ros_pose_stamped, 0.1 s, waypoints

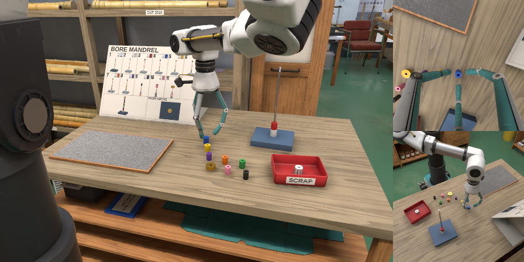R 620 -164 803, 0 0 -100, 94 -34 0, 43, tips 0 -28 200, 24 14 200, -24 14 199. Camera -212 -249 1210, 89 12 -43, 13 -99 -2
pose: {position: {x: 0.6201, y: -0.1643, z: 0.8027}, orientation: {x: 0.820, y: 0.573, z: -0.001, w: 0.000}}
gripper: {position: 0.0430}
thumb: {thumb_x: 0.0000, thumb_y: -0.0277, thumb_z: 0.1997}
index: {index_x: 0.0243, index_y: 0.0141, index_z: 0.1996}
middle: {middle_x: -0.0241, middle_y: 0.0140, middle_z: 0.1994}

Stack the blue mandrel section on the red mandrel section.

pose: {position: {x: 0.6196, y: -0.1639, z: 0.7864}, orientation: {x: 0.820, y: 0.573, z: -0.001, w: 0.001}}
gripper: {position: 0.0172}
thumb: {thumb_x: 0.0000, thumb_y: -0.0130, thumb_z: 0.1997}
index: {index_x: 0.0131, index_y: 0.0075, index_z: 0.1996}
middle: {middle_x: -0.0129, middle_y: 0.0073, middle_z: 0.1994}
